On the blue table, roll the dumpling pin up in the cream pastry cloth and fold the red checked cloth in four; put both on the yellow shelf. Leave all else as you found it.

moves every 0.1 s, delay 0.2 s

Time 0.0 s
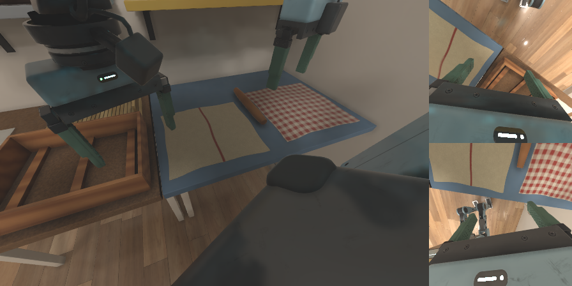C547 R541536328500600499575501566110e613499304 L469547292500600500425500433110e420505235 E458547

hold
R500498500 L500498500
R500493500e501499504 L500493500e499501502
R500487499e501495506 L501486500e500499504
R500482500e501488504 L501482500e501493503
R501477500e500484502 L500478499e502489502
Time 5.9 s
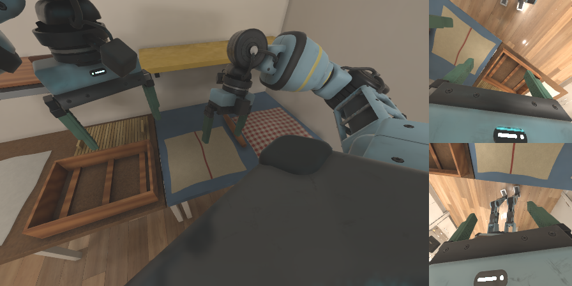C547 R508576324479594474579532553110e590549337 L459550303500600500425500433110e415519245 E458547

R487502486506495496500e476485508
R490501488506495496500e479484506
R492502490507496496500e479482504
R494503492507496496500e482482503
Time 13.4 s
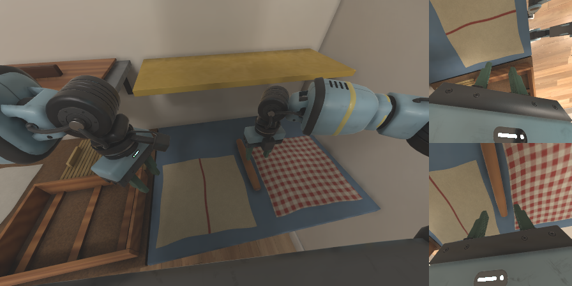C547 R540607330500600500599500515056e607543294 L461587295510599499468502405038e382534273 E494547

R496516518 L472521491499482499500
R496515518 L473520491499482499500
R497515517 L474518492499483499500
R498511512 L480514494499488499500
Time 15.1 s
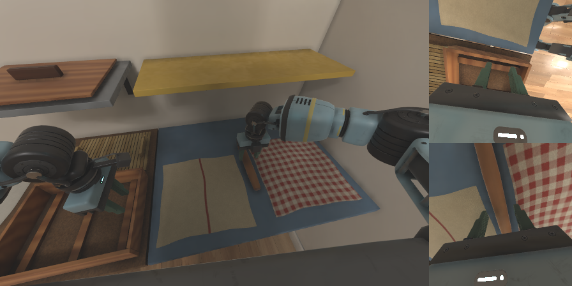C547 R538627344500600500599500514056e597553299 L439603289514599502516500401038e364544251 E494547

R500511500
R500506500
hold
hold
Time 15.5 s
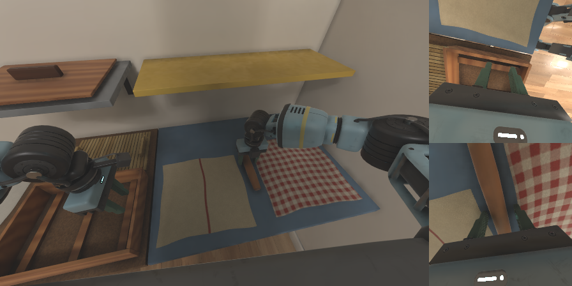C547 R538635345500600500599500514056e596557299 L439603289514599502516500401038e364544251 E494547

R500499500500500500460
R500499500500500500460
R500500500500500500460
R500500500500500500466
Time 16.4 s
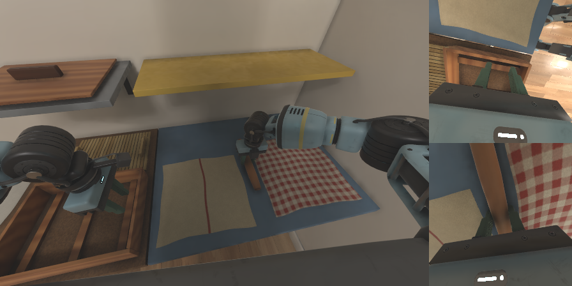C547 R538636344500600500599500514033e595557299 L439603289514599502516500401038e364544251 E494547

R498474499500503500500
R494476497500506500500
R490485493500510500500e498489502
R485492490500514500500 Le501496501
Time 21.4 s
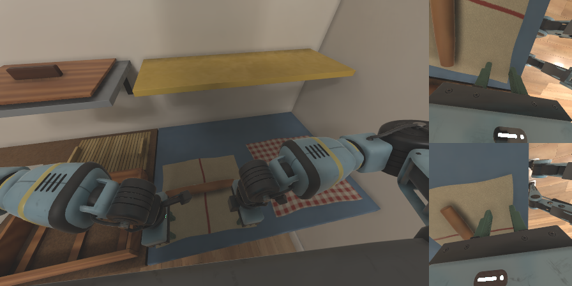C547 R520629288491600499518500402038e601559296 L469628279514599502518500402038e386560276 E494547

hold
hold
R500505500500500501500 L500505499
R500511500 L500511499
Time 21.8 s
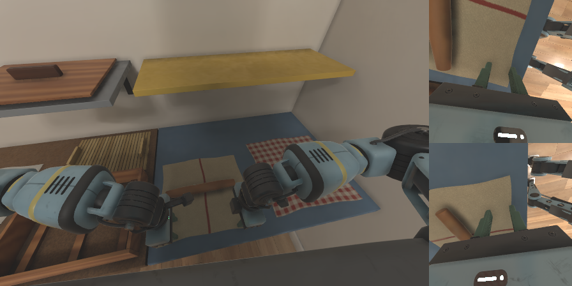C547 R521631287487599497518500402038e603560295 L470631279514599503518500402038e387561276 E494547

R500514499 L500514499
R499513500 L499513500
R499510500 L499510500
R500506500 L500506500
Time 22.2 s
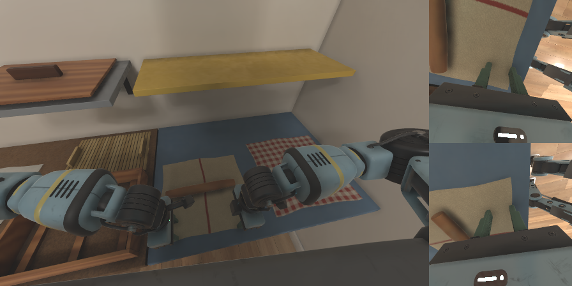C547 R520635287486599497518500402038e603562294 L470635279514599502518500402038e387563276 E494547

R501504500
hold
hold
R500504501500500500490 L500503502500500500490
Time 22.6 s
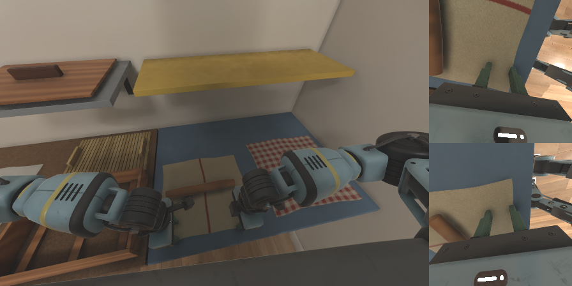C547 R520637287486599497518500402038e603564294 L470637279514599502518500402038e388564276 E494547

R500503502500500500490 L500503503500500500490
R500503503500500500490 L500503504500500500490
R500503504501500500490 L499503504501500500490
R500503505501500500490 L499503505501500500490
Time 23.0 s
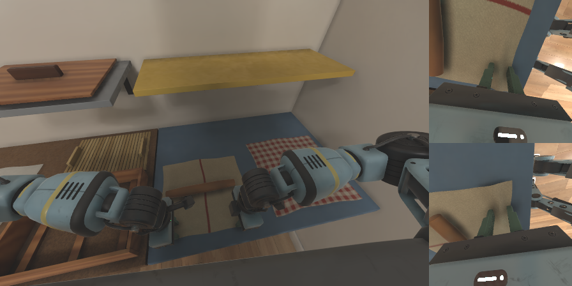C547 R520637288486599497518499402028e602564294 L470637279514599502518499402028e388564276 E494547

R500503506500500500491 L499503505500500500491
R499503507500500500491 L498503507500500500491
R499503507 L498503507500500500495
R499503506500500499495 L498503506
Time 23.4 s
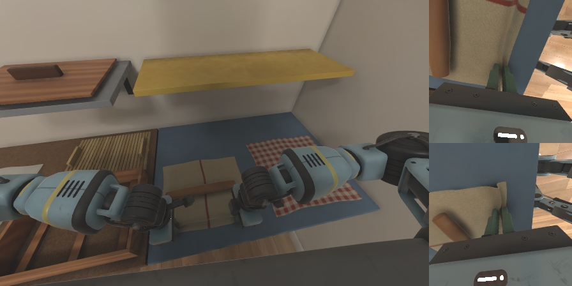C547 R520637289486599497518500402007e602563295 L470637281514599502518500402007e388564276 E494547

R499503506 L498503506
R500502505 L498502506
R500500505 L498500505
R499494507e500492502 L498494506
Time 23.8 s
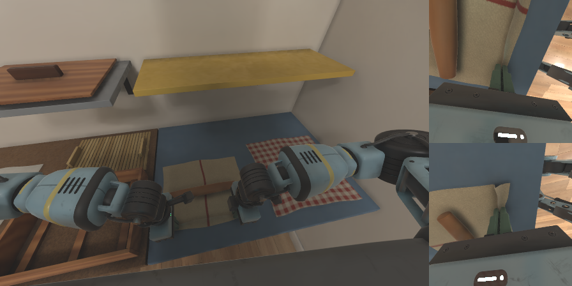C547 R519637291487599497518499402002e601563295 L469637283514599502517499402002e387564276 E494547

R498487509 L498486509
R497482514 L498481513
R496481519 L497481518
R495483525 L496483525e500484503
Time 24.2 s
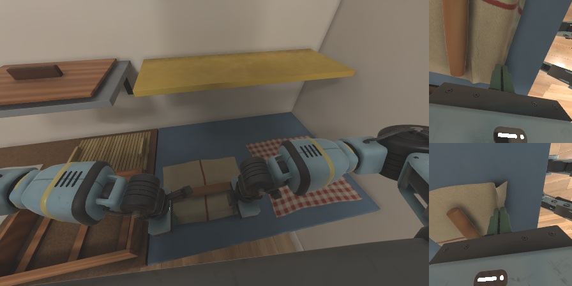C547 R519633294486599497518500402002e601561296 L469634286514599502518500402002e387562276 E494547

R493486529 L495485529
R493489532 L495488531
R493492532 L494491531
R493495532501500500500 L494494532
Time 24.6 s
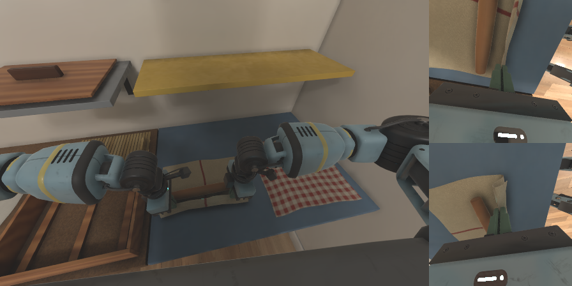C547 R517626306486599497518499402002e599556297 L467627297514599502518500402002e387556277 E494547

R494497533 L494497532
R494501532 L494501531
R494503530 L494503530
R494507527 L495507527
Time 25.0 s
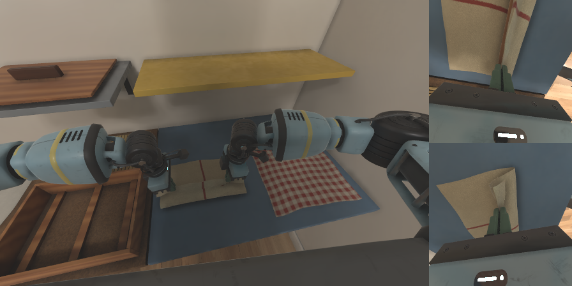C547 R514624320486599497518500402002e595555300 L465625311514599502518499402002e388554278 E494547

R496510523 L496510523e508502506
R497513516e490504503 L497513516
R498514510 L498514511
R498511506 L499511506
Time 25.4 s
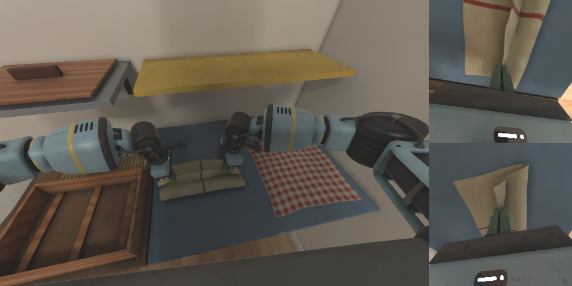C547 R512627331486599497518500402002e589557301 L463628322514599502518499402002e392555281 E494547

R500509502 L499508502
R500504501
L500501500
R500500500
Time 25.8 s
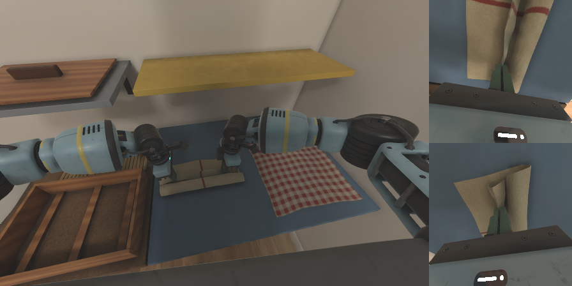C547 R512632333486599497518500402002e586558302 L462632324514599502518500402002e393557281 E494547

hold
hold
R499500505500500500522 L499500505500500500522
R498500510 L498500510
R498499509 L498500509
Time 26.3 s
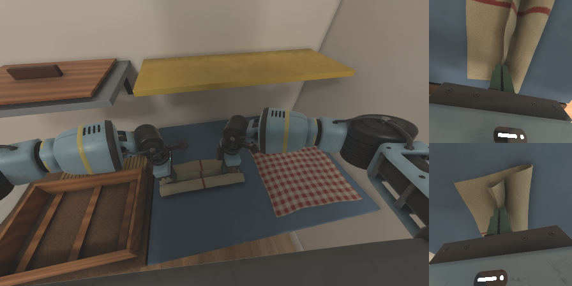C547 R512632333486599498518500402002e586558302 L462632324514599502518500402002e393557281 E494547

R499498505 L499499505
R500493504 L499494504
R499488503500501500497 L500488503501499500497
R497483500500503502500 L503483501501497498500
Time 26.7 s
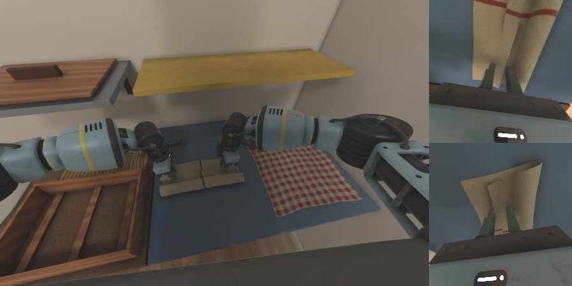C547 R511632336486599497518500402024e584558302 L461632327514599502518500402024e394557282 E494547

R494483495500506505500 L507483497502494495500
R491488489501511509500 L512488493504489492500
R488494485501514512500 L516494491505485490500
R486497483501516514500 L518497490506484488500
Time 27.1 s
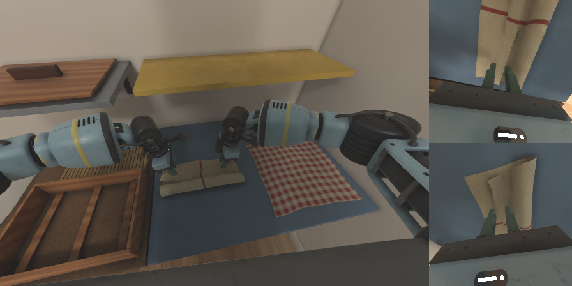C547 R510626337484599498515501401021e586556302 L462626328516599504521500402021e393555281 E494547

R486497483501517514500 L518498490507483487500
R485497482501517515500 L518498489506483487500
R486498483501517515500 L518498489506483487500
R488501484500515513500e512511492 L515501490506485489500e494512491
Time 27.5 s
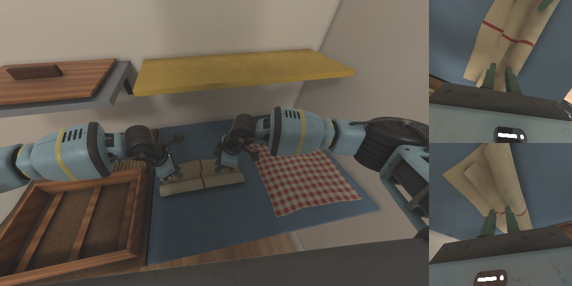C547 R505623330467594506493503400021e594559299 L469624324529594517542503409021e387558277 E494547

R491504486500512510500 L513504491505488491500
R494509490500508506500 L509510493503492494500
R498514494500504503500 L504514495501496497500
R499512497 L501512498
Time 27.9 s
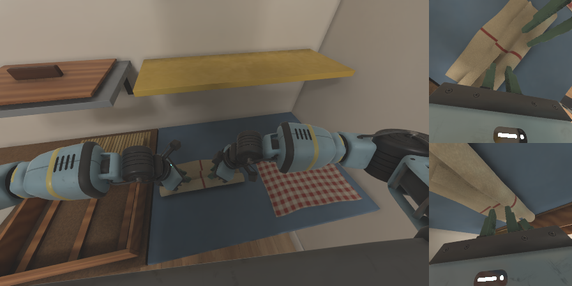C547 R499623323451585518467501406021e600564296 L477624319540585534564501423021e384564273 E494547

R500508499 L500508500
R500504500 L500504500
hold
hold
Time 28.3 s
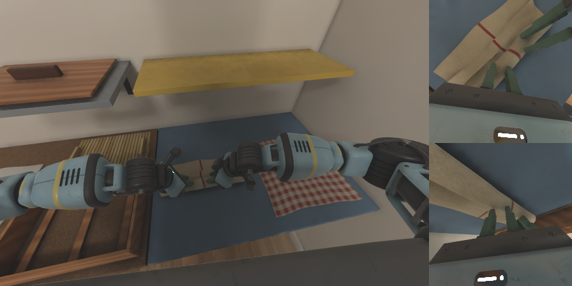C547 R498628321449584520464500407021e600568294 L478629318541584536567500425021e385568272 E494547

hold
R501498497 L497501511
R502494496 L495501523
R500499502 L494501528
R498506510 L495502527e506494508
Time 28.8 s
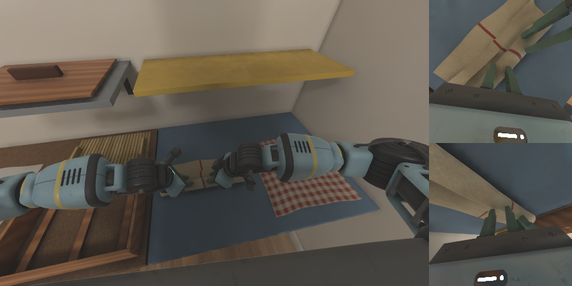C547 R498627321449584520464500407021e600568294 L478629319541584536567500425021e385568272 E494547

R496506517 L496498522e505492508
R496503521 L496493515
R495503523e489496506 L499491504
R495503523e488496506 L501492493
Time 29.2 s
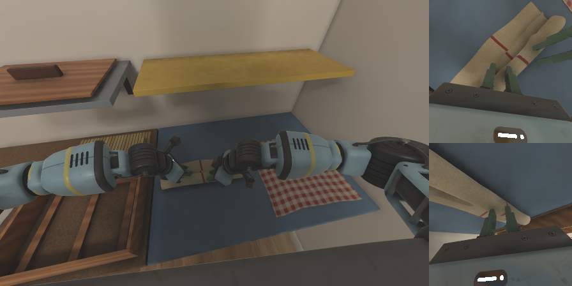C547 R498627323449584520464500407021e599568295 L476628329541584536567500425021e387565275 E494547

R495503523e488498505 L502498488
R496502524e488499505 L503504489
R496504525 L501509498
R496503524 L498510509
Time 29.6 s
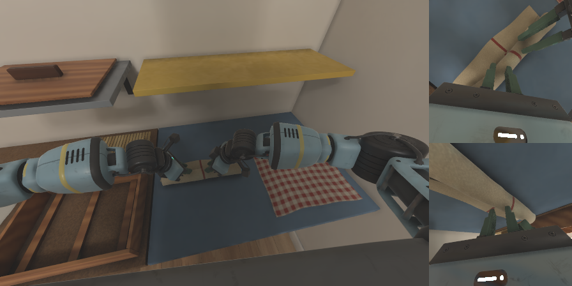C547 R495627335449584520464500407021e594566297 L476625329541584537567500425021e386564275 E494547

R497499520 L496506518
R497494514 L496502521
R499491504 L496503523
R501493493 L496502524
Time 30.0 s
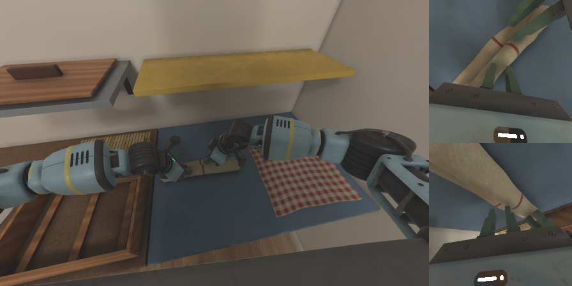C547 R494627344449584519464499407021e590566299 L476628331541584537567500425021e387565275 E494547

R503498488 L495501524
R503504489 L495501524e509496507
R501509498 L495502524e510496508
R498510508 L495501523
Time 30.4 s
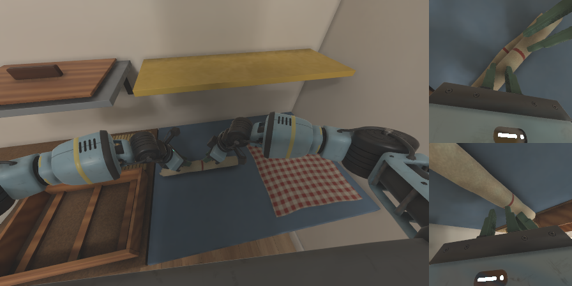C547 R494624342449584520464500407021e591565299 L474628341541584536566500425021e390564278 E494547

R496508515 L496498519
R496505518 L497492515
R496505520 L498489509
R496505520 L499489504
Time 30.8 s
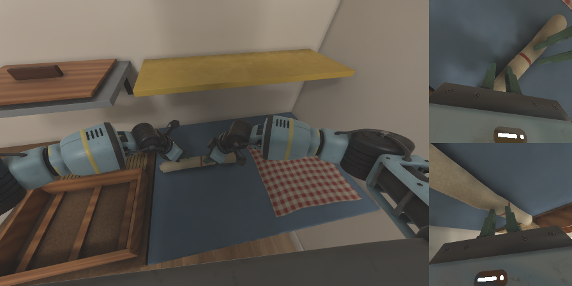C547 R494627345449584520464500407021e589566299 L472628351541584536567500425021e394563281 E494547

R496504520
R496503520 L500498500
R496504520
R496504519
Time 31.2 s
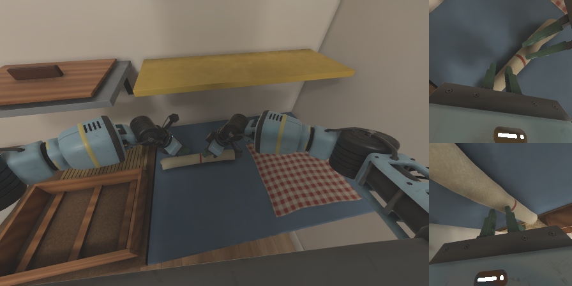C547 R492627352449584520464500407021e583567301 L472624353541584536567500425021e395562281 E494547

R497504512
hold
hold
hold
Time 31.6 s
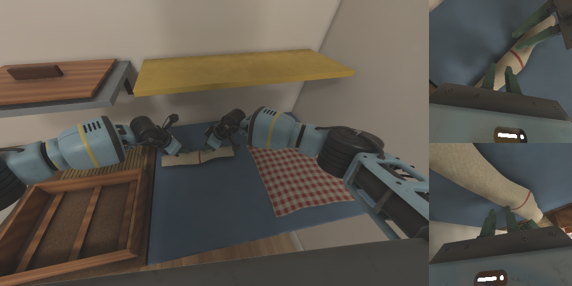C547 R491627361449584519464499407021e577567302 L471624353541584536567500425021e395562281 E494547

L500500500
hold
R501502500
R501501500 L500500500
R500498500 L500498497
R502493500500500499523 L502496493500500500523
R506487497500500498500 L506495487
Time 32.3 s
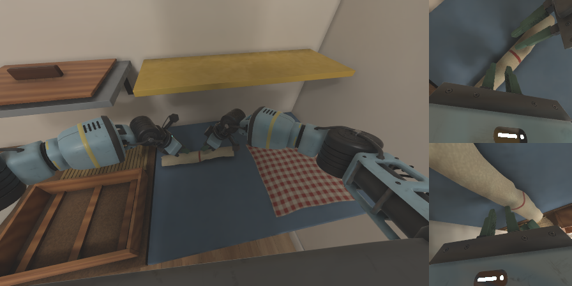C547 R491627361449584519464499407021e577567302 L472624353541584536567500425021e394561281 E494547

R514485493500499497500 L511495483500501500500
R528490491500497495500 L518496485500504500500
R541495493499495492500 L524498489500505499500
R549499495499494489500e527486496 L530499493500506499500
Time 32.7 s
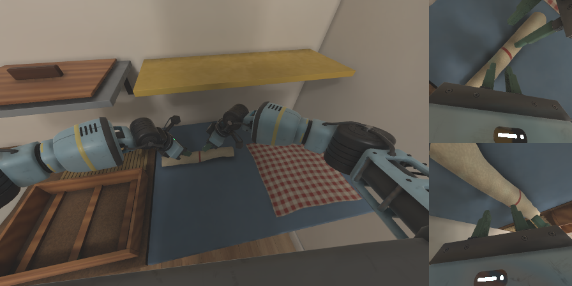C547 R494623359451585519465500407044e581564302 L474622348541584536566500425021e393561280 E494547

R552500497499494488500e526486495 L532500496500507500500
R554501497499494488500e525488493 L531500498500507500500
R554501497498494488500 L531500497500507499500
R554502497498494488500 L532501497500507499500
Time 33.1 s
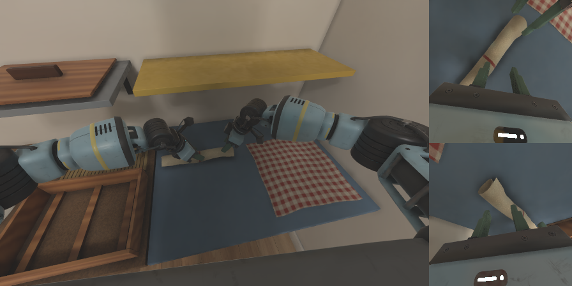C547 R514621356462591515472504404044e593559300 L486621344545583533559500419044e399561284 E494547

R554502498499493488500 L532501497500507499500e522501510
R555500498499493488500 L532500497501507499500e522500510
R555500498499494488500 L531500497501507499500
R554500498499494488500 L531501496500507500500
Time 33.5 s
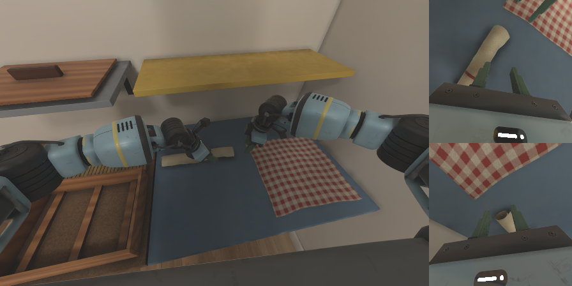C547 R537622355478597510483506402044e603555296 L500621343549583527550499414044e408562288 E494547

R554500498499494488500 L531500497500507500500
R555501498498494488500 L532500497500507499500
R555500498499494488500e515491490 L531500497501507499500
R554500498499494488500 L531500497501507499500
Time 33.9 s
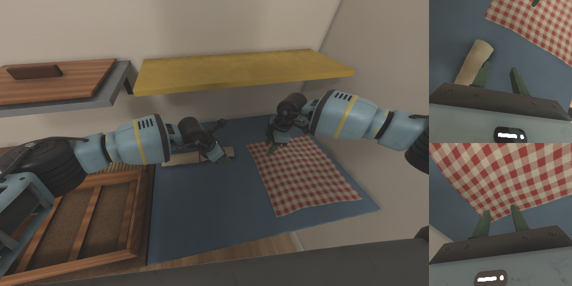C547 R561622353494600507493507400044e612552291 L513621341552582522541499409044e419563291 E494547

R554499498499494488500 L532500497500507499500
R554500498499494488500 L532502497500506499500
R555499499499494488500 L531500497501506500500
R554500499499494488500 L530500497501507500500
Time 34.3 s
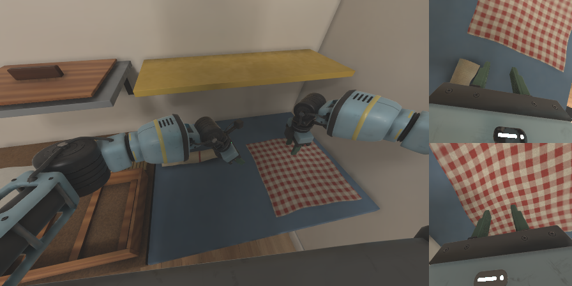C547 R588622352514599505505505400044e618549286 L529622339556582516529499404044e431565293 E494547

R553501498499494489500 L530502497500507499500
R552505498499495491500 L530506496500505499500
R550510498499496493500 L529510496500503500500
R546515497e509502490 L527515496500502500500
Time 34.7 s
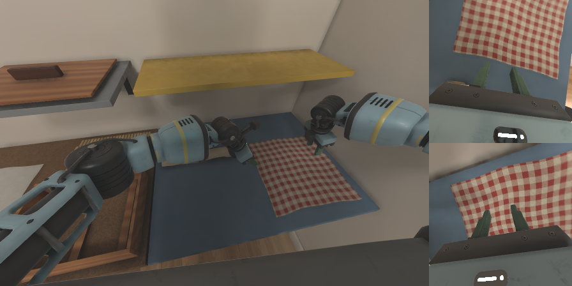C547 R611622351529596506515501401044e624548281 L542622338558581511520499402044e444566293 E494547

R540517497 L523518496
R529513498 L517514496
R516509499 L510508498
R507503500 L504504499
